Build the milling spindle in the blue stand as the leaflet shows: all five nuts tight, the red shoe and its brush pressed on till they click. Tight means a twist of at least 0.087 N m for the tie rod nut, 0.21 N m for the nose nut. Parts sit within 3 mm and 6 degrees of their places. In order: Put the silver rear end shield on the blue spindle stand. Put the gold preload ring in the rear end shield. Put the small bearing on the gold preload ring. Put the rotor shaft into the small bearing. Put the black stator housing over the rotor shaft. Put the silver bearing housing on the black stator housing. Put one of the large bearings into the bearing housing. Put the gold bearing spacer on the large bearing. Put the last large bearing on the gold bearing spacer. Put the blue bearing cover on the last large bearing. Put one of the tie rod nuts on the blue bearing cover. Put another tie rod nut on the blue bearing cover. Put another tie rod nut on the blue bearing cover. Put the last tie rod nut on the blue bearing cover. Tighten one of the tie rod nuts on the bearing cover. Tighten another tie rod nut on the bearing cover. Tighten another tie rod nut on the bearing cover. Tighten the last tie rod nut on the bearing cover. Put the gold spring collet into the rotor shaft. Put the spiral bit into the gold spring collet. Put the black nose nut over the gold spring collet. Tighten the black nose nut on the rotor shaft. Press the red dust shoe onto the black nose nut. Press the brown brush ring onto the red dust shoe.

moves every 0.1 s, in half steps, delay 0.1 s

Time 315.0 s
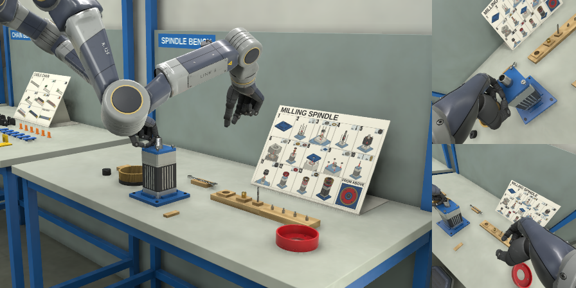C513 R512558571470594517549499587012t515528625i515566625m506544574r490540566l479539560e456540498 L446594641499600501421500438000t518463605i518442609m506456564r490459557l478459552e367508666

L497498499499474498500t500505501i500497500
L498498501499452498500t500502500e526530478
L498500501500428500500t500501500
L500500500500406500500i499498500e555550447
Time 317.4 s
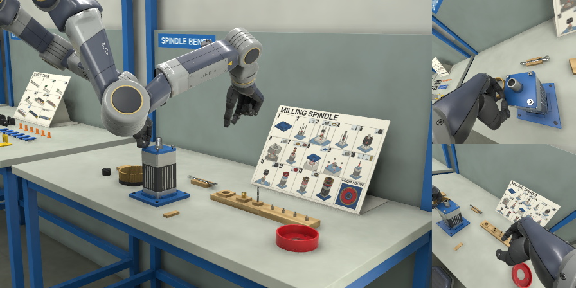C513 R512558570470594517549499587012t515528625i515566625m506544574r490540566l479539560e457540498 L446594640500600500471500404000t517464606i519444608m507456565r490458558l478459553e377521655

L498502501500596500500l500500499e451444552
L496500500500570500500t501495498i501505498
L496500500500534500500t500501500i500499500m500500501r499500501l500500501
Lt500502500i500498500l500500501
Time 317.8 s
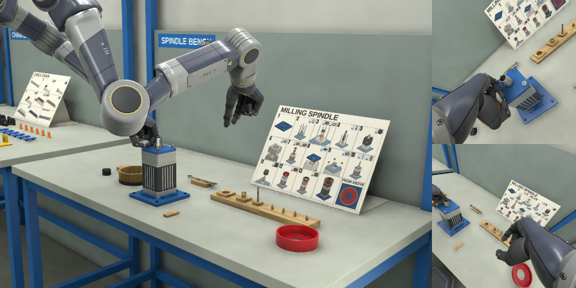C513 R512558571470594517549500587012t515528625i515566625m506544574r490540566l479539560e456540498 L446594641500600501422500438000t518464606i518443608m507456564r490458557l478459552e367510666

L496498500500494500500t500504500i500497499
L496498500499474498500t500505500i500497499
L497498499499454498500t500503500e524528478
L498498501500430500500i499497500
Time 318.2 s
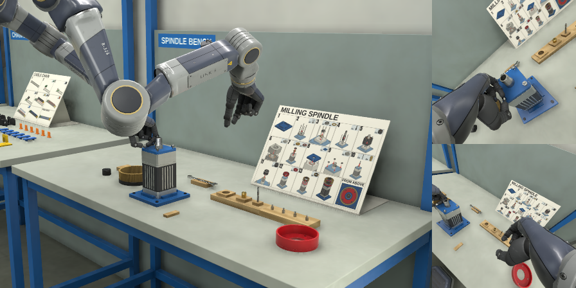C513 R512558570471594517549499587012t515528625i515566625m506544574r490540566l479539560e456540498 L446594640500600500434500425006t518469606i518439607m507456565r489458558l478459553e369513663

L500500500500408500500m500501503r500500502l500500501e555548447
L499500498500398500500m500501505r501502503
L497500497500394500500t500499500i500502500m500501508r501502507l501502506e565538433
L494500496500394500500t500496500i501505500
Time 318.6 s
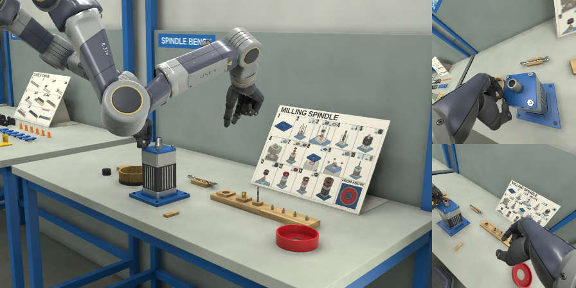C513 R512558570470594517549499587012t515528625i515566625m506544574r490540566l479539560e457540498 L446594640501600500501500400006t518468606i518438608m507457570r490459562l478459555e380523651

L497498497500396500500l501502505e563516434
L497498499501396502500t500496500i501505500
L499500498500398500500i500505500
L497500497500426500500t500503500i500505500e541488461
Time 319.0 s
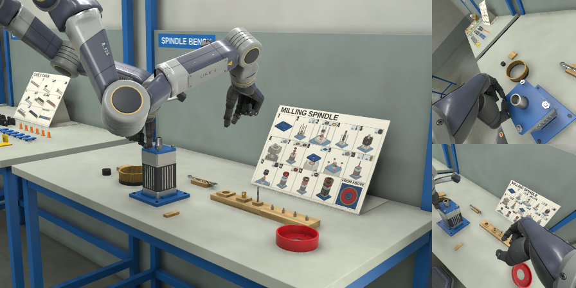C513 R512558570471594517549499587012t515528625i515566625m506544574r490540566l479539560e456540499 L446594640500600500572500431000t517465606i519443608m507457574r490460566l479461560e393525637

L497502499500464500500t500500499i500503498l500500499
Lt501497498i501504497m500500498r500500498l500500498
L497502499499506498500t500494498i501506497m500500497r500500497l501500497
L497500499500526500500i501506497m500500497
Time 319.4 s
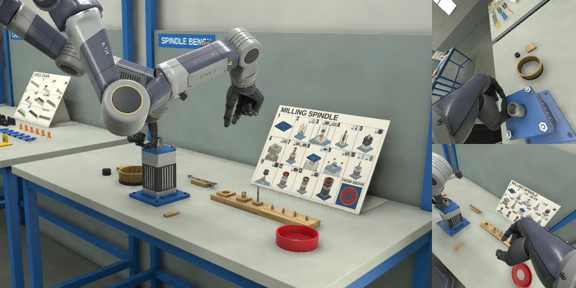C513 R512558571470594517549499587012t515528625i515566625m506544574r490540566l479539560e456540499 L446594640500600500582500442000t518465605i519443608m507457572r490460564l479461558e395524635

L497500499500548500500t500494498i501507497m500500497r500500497l501500497
L496500501500572500500i502508496m500500497r500500497
L496500501500594500500t501493497i502509495m500500497l500499498e453500552
L496500501500604500500m500500497r500499498
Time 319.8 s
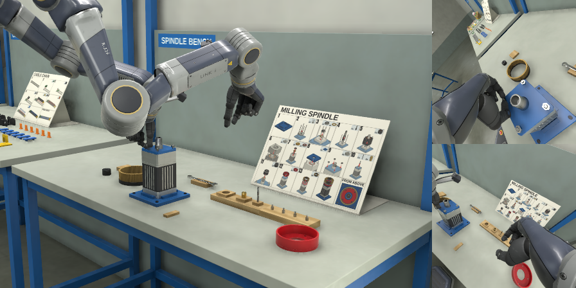C513 R512558570470594517549499587012t515528625i515566625m506544574r490540566l479539560e456540499 L446594640500600500552500415000t518465606i519443608m507457569r490460561l479461555e390525640

L496500501500606500500t501492496i501510494l500499499e441484565
L498500501500604500500
L497500503500604500500t500490495i502512493m500499498r499499498l500499498e439462566
L497498503500604500500
